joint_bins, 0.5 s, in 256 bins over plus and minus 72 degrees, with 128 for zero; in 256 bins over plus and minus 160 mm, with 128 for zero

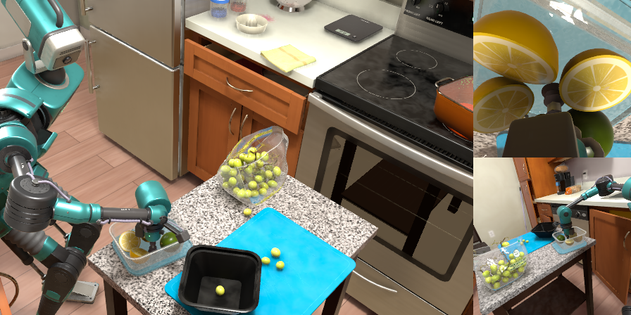R joints 135 62 -121 96 -86 70 39, 444 -281 770, 0 0 -100, 13 99 0, 0. Torso joints 321. Camera 697 -1186 1817, -6 79 -61, 99 13 8

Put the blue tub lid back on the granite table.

127 126 128 127 128 127 128 0 128
